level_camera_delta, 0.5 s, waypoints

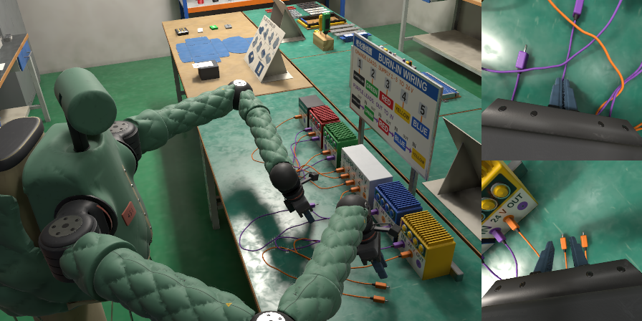R 321 952 940, 41 91 -10, -23 0 -97, 31. L 163 1009 1243, 41 91 9, 23 0 -97, 2. Camera 1024, -4 52 85, 100 7 0

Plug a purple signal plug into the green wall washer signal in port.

R500500500 L428484481497500513498
